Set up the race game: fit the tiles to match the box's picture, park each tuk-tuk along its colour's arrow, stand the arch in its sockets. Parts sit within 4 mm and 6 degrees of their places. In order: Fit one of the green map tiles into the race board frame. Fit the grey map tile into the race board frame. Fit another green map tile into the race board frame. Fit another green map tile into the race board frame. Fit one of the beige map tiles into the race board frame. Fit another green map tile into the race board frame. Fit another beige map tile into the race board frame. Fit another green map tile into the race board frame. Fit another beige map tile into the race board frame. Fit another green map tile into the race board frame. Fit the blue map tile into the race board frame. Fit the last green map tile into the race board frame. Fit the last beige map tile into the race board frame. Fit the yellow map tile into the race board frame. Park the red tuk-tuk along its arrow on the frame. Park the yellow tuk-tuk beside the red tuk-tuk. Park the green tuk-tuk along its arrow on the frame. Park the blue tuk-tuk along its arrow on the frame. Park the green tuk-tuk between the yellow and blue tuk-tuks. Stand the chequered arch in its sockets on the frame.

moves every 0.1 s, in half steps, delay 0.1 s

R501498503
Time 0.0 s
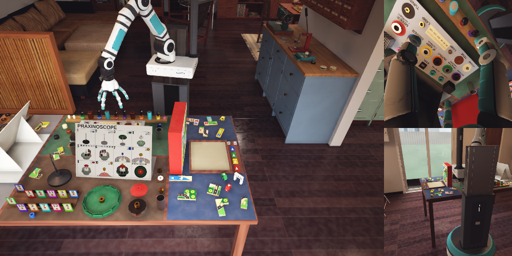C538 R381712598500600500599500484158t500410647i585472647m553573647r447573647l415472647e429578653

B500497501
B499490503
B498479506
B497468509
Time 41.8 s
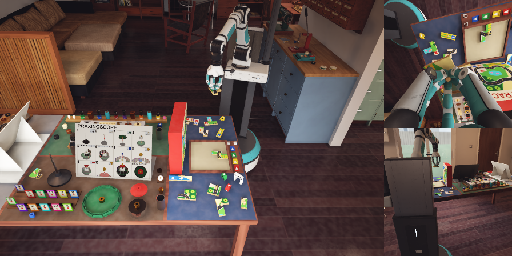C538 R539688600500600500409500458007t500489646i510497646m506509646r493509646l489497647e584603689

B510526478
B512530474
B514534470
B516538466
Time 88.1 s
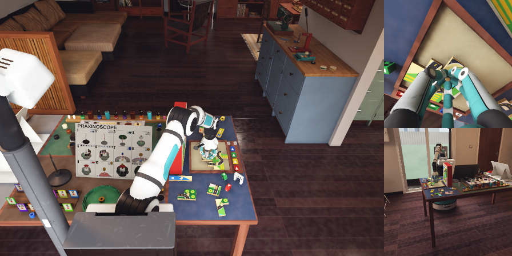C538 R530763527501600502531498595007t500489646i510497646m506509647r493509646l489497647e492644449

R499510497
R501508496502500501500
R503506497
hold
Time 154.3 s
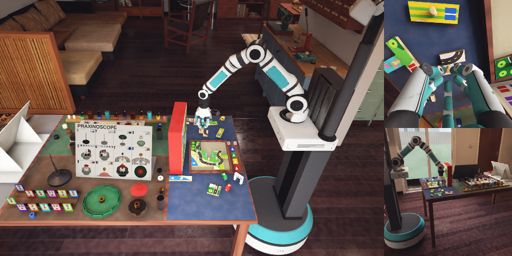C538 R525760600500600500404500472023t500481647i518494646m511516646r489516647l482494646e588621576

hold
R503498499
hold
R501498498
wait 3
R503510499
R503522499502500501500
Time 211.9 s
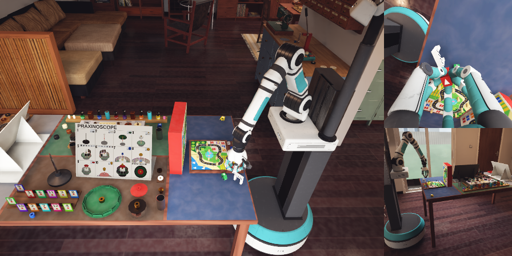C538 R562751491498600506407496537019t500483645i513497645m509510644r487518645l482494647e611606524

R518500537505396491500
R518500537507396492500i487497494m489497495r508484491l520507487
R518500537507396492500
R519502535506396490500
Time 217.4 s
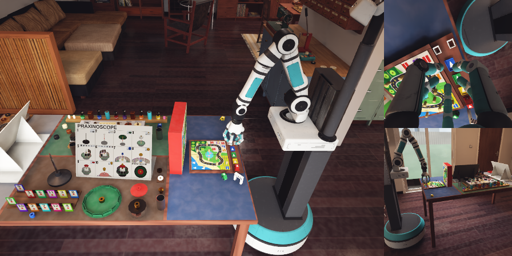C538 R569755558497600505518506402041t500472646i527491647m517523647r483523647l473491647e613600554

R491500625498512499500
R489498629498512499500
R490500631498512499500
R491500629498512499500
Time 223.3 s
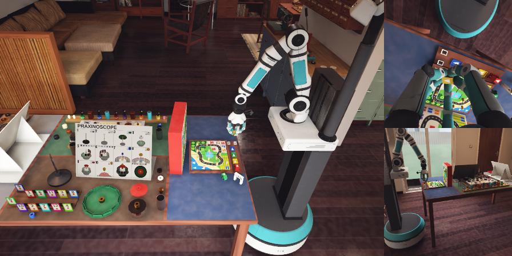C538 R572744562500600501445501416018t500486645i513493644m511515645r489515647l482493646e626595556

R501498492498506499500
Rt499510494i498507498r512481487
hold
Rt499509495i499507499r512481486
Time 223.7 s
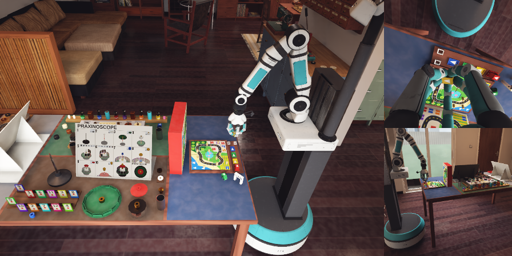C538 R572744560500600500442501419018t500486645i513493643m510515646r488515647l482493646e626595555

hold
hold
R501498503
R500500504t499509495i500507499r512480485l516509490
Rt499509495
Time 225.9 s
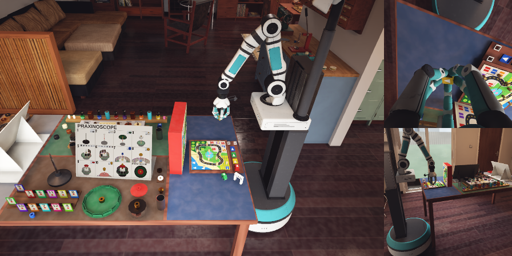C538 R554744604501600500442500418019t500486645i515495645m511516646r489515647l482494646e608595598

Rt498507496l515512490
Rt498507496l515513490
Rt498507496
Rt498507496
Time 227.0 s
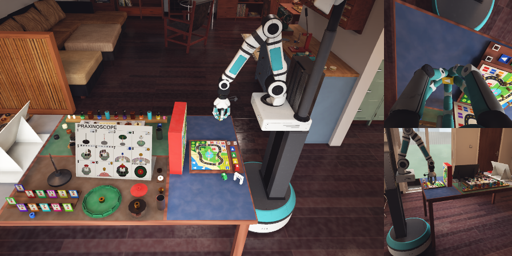C538 R554744602500600500442500419019t500486645i515494645m511516646r489515647l482494646e608595598

R506508429502518501500t498507496
R508510411502520501500t498507496
R516510403502522501500t498507496
R523512400501522503500t498507496
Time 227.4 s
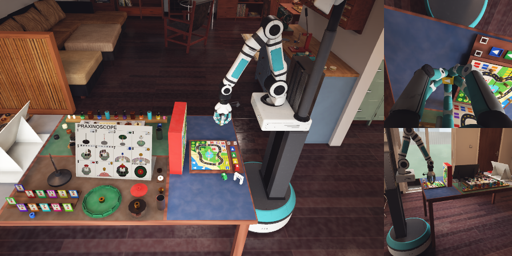C538 R555746589500600502433502426019t500486645i515495645m511516646r489515647l482494646e606595593

R528512399499522502500t498507496
R532512401499522502500t498507496
R536512400500524500500t498507496
R536512396500524500500t498507496
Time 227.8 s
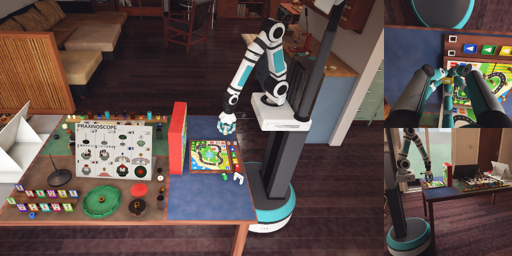C538 R560749567499600504422502438019t500486645i515495645m511516646r489515647l482494646e605597584

R533514391499522502500t498507496
R530514387499522502500t498507496
R529514385499522502500t498507496
R525522396500520500500t498507496m487490492
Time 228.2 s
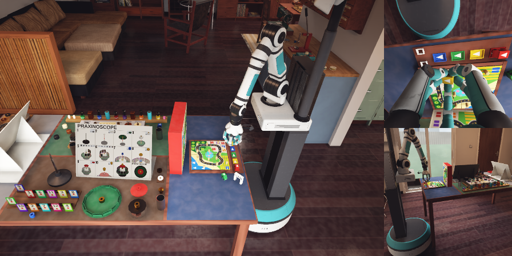C538 R567752544499600506412502452019t500486645i515495645m511516646r489515647l482494646e604599572

R521532416500514500500t498507496
R514540447498510499500t498507496
R506544479t498507496
R501536498t498507496
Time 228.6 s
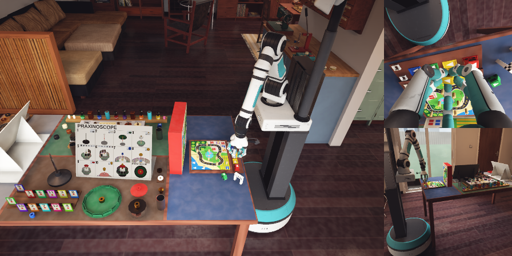C538 R571758526499600507407502462019t500486645i515495645m511516646r489515647l482494646e602606559

R499522502t498507496
R500510500t498507496
Rt498507496
Rt498507496
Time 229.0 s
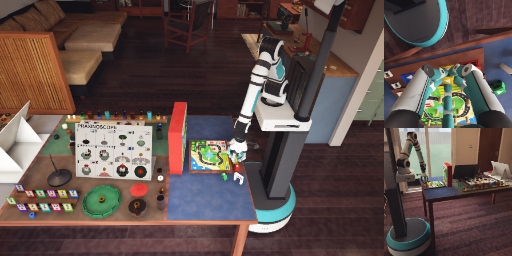C538 R571764525500600506407502463019t500486645i515495645m511516646r489515647l482494646e598609555

Rt498507496
Rt498507496
R503498503505488504500t498507496
R507498503512472509500t498507496
R508502501511472511500t498507496
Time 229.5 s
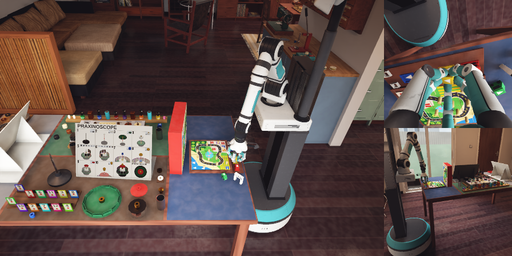C538 R571764525498600507408501460019t500486645i515495645m511516646r489515647l482494646e599609554

R504508500t498507496
R501508503502496501500t498507496l515512490
R499504502t498507496
R501502503t498507496
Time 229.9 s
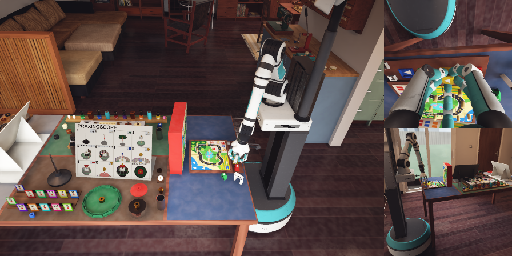C538 R572766525493599512414500449019t500486645i515495645m511516646r489515647l482495646e600610552

R501504503t498507496
Rt498507496
Rt498507496
Rt498507496
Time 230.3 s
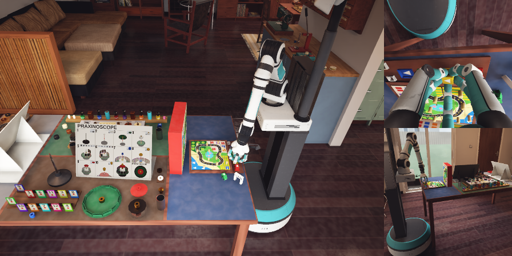C538 R572766525493599512414500449019t500486645i515495645m511516646r489515647l482495646e600611551

Rt498507496
Rt498507496i498504499m489490492r512480486l515509491
Rt499503498i499503499m494496496r506490494l507505496
Rt500499500i500501500m499500500r500500501l500501500
Ri501500500m500501500r500501500l499500500
Rm500501500r500500499
Rt500499500i502500500m500501500r500500499l499500500
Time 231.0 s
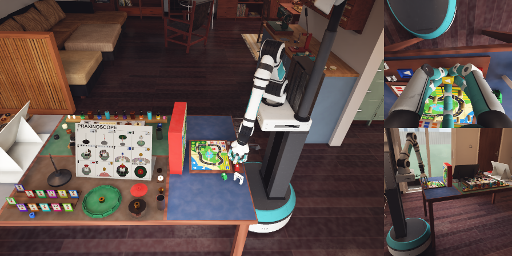C538 R572766525493599512414500449022t500485645i516494645m512517646r488517648l481494646e600611551

Rt500498500i502500500m501501500r499500499l498500500
Rt500496500i503499500m502502500r498502499l497499500
Rt500497500
Rt500498500
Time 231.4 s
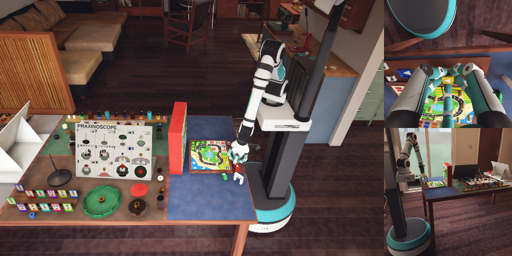C538 R572766525493599512414500449025t500482645i518494645m513518646r487517647l479494646e600611551

R502498501t500498500l501500500
R502488501t500497501i502500501l501500500
R502472501t500497501i502500501l500500501
R494458493497510501500t500494501i506499501m502503500r498503500l496498500
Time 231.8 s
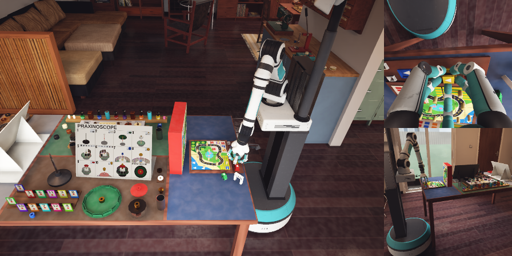C538 R572766525493599512414500449030t500479646i520493645m514519646r486519646l478493646e600610551

R484448479497526503500t500494500i506498501m503504500r497504500l495498500
R471454459492552503500t500495500
R460470442490580505500i503499500
R451486432488598504500
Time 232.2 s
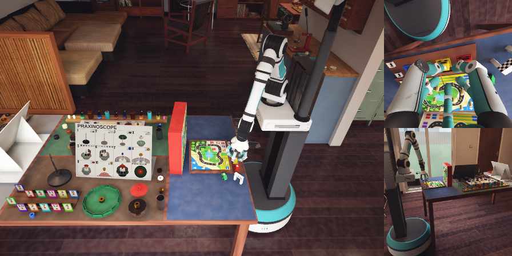C538 R568756521494599510406497466039t500473646i525492646m516522646r484522646l474492646e603606556

R450494429487604501500i501500500
R451498432487606501500
R453502433489606500500
R460510442489594500500
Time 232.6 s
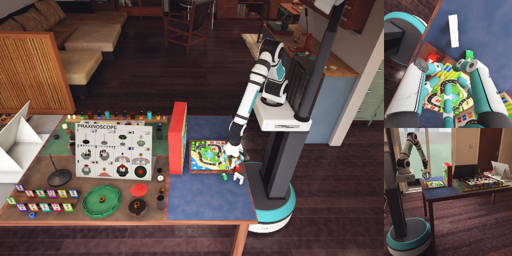C538 R558755506498600505408496540041t500472646i527491646m517523646r483523646l473491646e597611552

R470520456492576499500
R483522476494548500500
R494518493497522501500
R502508501
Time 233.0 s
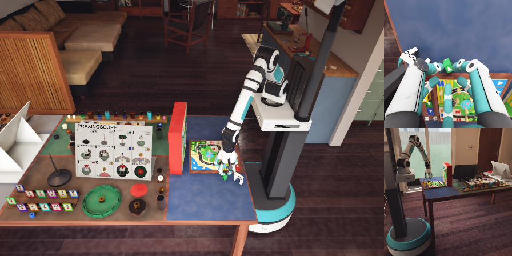C538 R551759496500600500443500582041t500472646i527491646m517523646r483523646l473491646e592618547

hold
hold
R501498503
hold
R501506503
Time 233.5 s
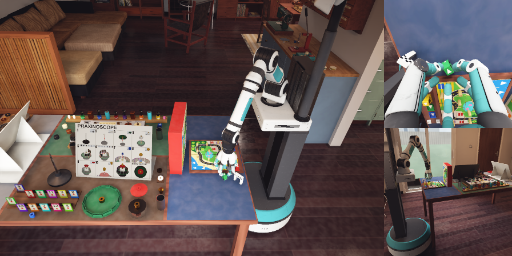C538 R551760495499600500446500584041t500472646i527491646m517523646r483523646l473491646e592618546

R501516503
R502528501501500498500
R500534500
R501532503t500503500i497501500m498498500r502497500l503501500
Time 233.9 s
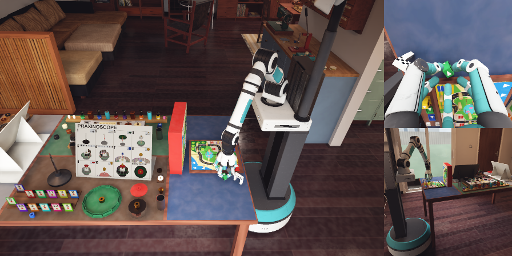C538 R551763495500600500445500584041t500472646i527491646m517523646r483523646l473491646e590621545

R501520503t500504500i496501500m498497500r503497500l504501500
R502510501t500504500i496501500m498497500r503496500l504501500
R502504501t500504500i496501500m498497500r503497500l505501500
Rt500504500i496502500m498497500r502496500l504502500
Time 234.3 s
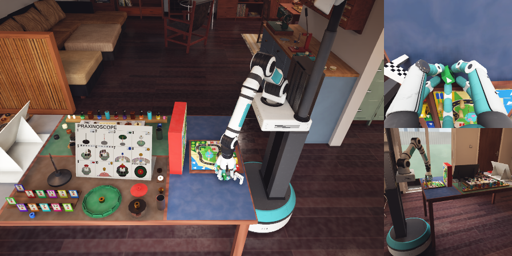C538 R551769495500600501446500584034t500475646i524492646m515521646r486520646l476492646e589624543

Rt500504500i496502500m498497500r502496500l505502500
Rt500499500i495502500m497496500r499500500l505502500
Ri495501500m500501500r500501500l505501500
Ri495501500m500501500l505501500
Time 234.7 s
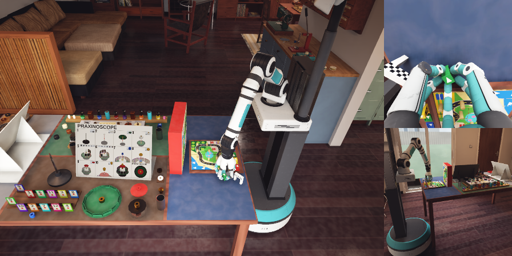C538 R551769495500600500445500584029t500477647i519494647m513519647r487518647l481494647e588624542

Ri495501500m501501500l501500500
Rt500504499i495501497m496494498r503495498l506502497
Rt500509496i488504493m492488494r507489494l512504493
Rt500513494i483505488m489484490r511484490l519506488
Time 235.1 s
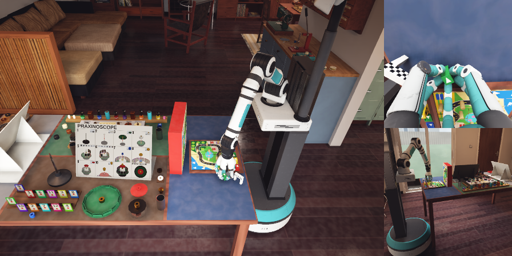C538 R551769495500600500446500584027t500478646i516495647m512517646r488518646l483495647e588624542

R501488503i483504489m490488491
R501474503i485501491m491494495l520506488
R505458508500496500500m491496496r508485491l519506488
R510446519500492500500i485500492
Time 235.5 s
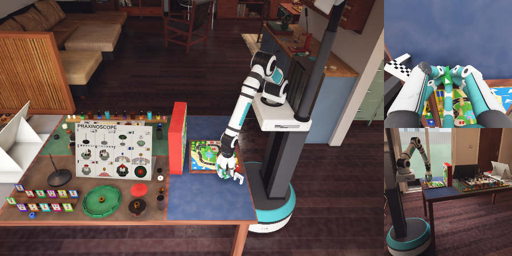C538 R551766496500600500445500584020t500481645i514498645m511511644r490517646l483495647e589623543

R514448531500472500500r507485491
R517460539500444500500
R521472545502422501500i485499492m490497496r507484491
R522480549503408499500
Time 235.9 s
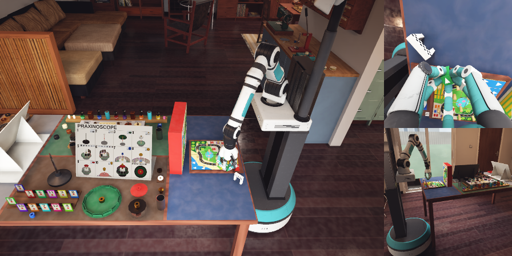C538 R554757502500600500424500565020t500481645i514498645m510511644r489516645l483494647e594615550

R523488552503402499500
R525492552503400499500i486497492m491498496l520507487
R525494552504400500500
R523494552505400498500
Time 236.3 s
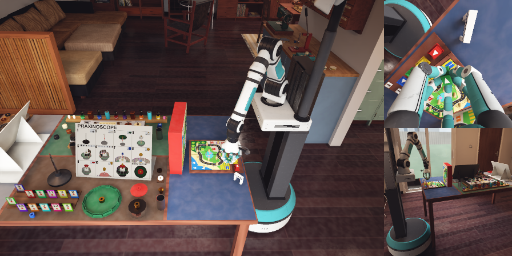C538 R559754513499600502400500499020t500481645i514497645m510511644r489516646l483494647e597609556

R525498552503398497500t500510495i486496493m491499497r508484490
R525498552504398495500
R525498552504400495500
R523498552504400495500i486495493m490500497l521508486
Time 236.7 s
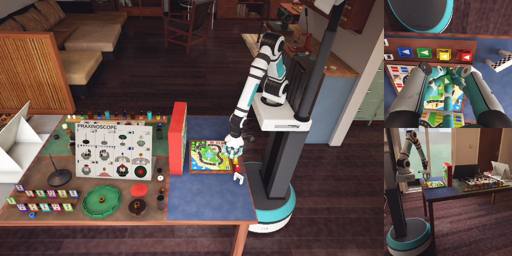C538 R564754523499600505427503431020t500481645i514497645m510511644r489516645l483494647e600605561

R523500552504400495500
R523502552504400495500i487495494m490501498
R524508550504412495500
R521518546503432497500
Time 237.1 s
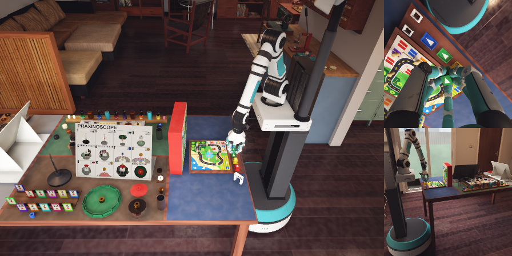C538 R569755534499600506491506401020t500481645i514497645m510511644r489516645l483494647e602602565

R515530534503458499500
R507540515
R503536503t500510494i487494494m490501497r507483489l521508485
R500522500500500500500
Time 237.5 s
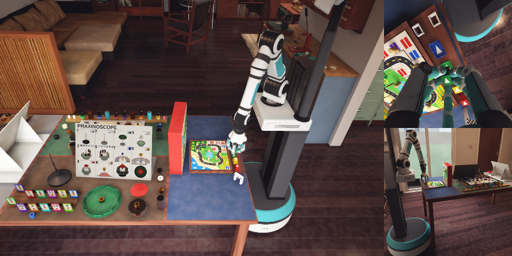C538 R571762539498600507517508402020t500481645i514497645m510512644r489516645l483494647e600604563

R499510502
R501502503r507484491
hold
hold
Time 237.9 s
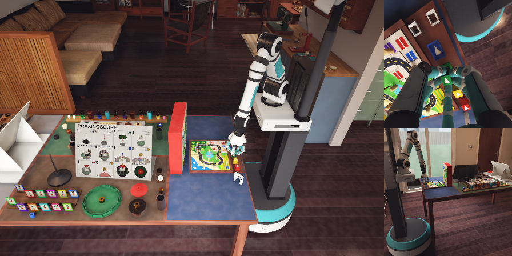C538 R571764539498600508517508402020t500481645i514497645m509512644r489516645l483494647e597606561

R502498501500498500500
R504500501497484503500i488494495m491501498r507483490l522509485
R506502502496472505500
R505508504496480505500
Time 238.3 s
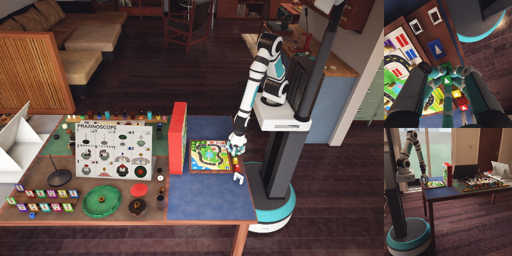C538 R571764539497600506524507403020t500481645i514497645m509512644r488516645l483494647e598606561

R503516503
R501512503
R500504500
R502502501500500500500
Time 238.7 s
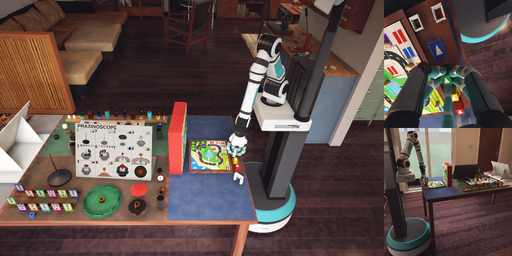C538 R572767539495600505530506405020t500481645i514497645m509513645r488516645l483494647e597607560

R501504503
hold
hold
hold
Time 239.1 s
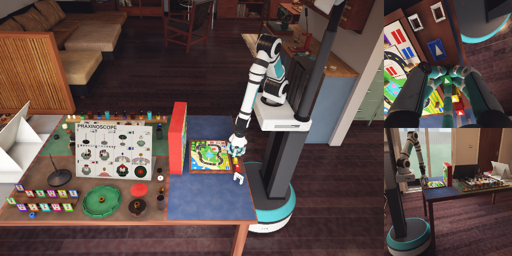C538 R572767539495600505530506405020t500481644i514497645m509513645r488516645l483494647e596608559

Rt499507496i491496496m496499498r505487493l517508489
Rt500502499i497498499m498500500r502495498l506503497
Rt500499500i501500500m500501500r499500500l499500500
Rm500501500
Rt500499500i501499500m500501500r500500499
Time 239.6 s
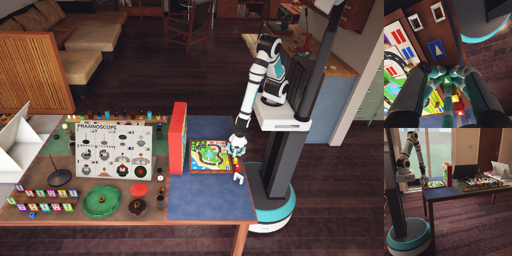C538 R572767540495600505530506405022t500480645i515497646m510513645r488517646l482493647e596608559

Rm500501500r500500499l500500499
R502496501t500499500m500501500
R502482501m500501500
R501464503
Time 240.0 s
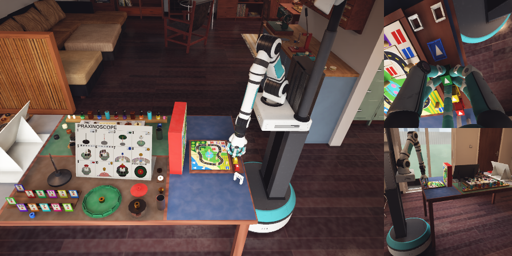C538 R572767540495600505530506405025t500479645i516497646m510514645r487518645l480493647e597608559

R496442511
R491426522t500499500i501499500m501501500r499501500l499500500
R481424544503500499500t500495500i506497500m504506500r497504500l494498499
R466430566t500493501i510496501m505507501r496505501l492498500
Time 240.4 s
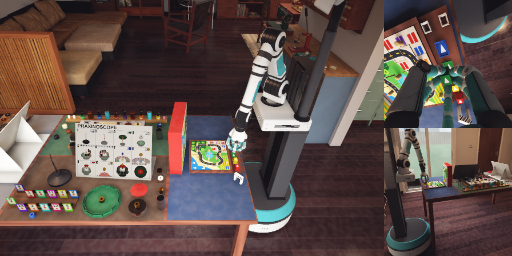C538 R571756542495600505530506405026t500478645i516496646m511515645r487518645l480493647e604601568

R453444585504500500500i509496501m505506501r497504501l494498500
R442456596506500500500t500498501m503504501
R434468601506500500500t500500501i503498500l499500500
R427476601506500500500
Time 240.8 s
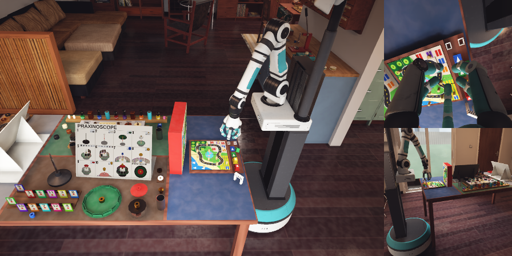C538 R562744558495600507530508405039t500471646i525492646m516522646r484522646l473491646e611595583

R420484598506500500500
R414490596509500499500
R407496591509500499500
R401498584508500501500
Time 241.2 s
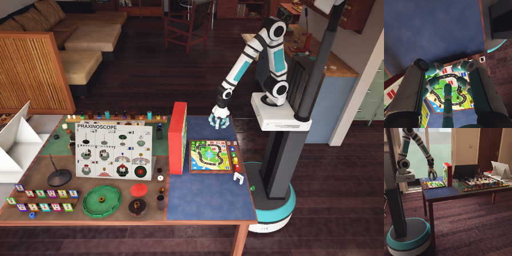C538 R545740579496599511530511405040t500472646i527491646m516522646r484522646l473491646e606596589

R397500578508500501500
R393500573
R388500564506498500500
R384500556508498501500
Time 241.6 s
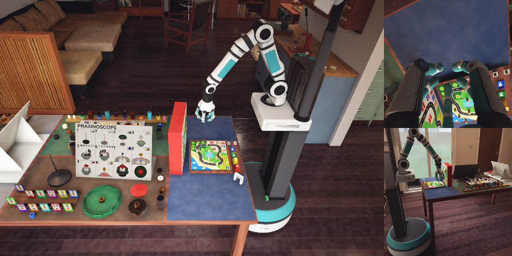C538 R524740596497599515530515406040t500472646i527491646m516522646r484522646l473491646e593601592

R381500547
R380500540506500502500
R377500530506500500500
R376500523508500501500
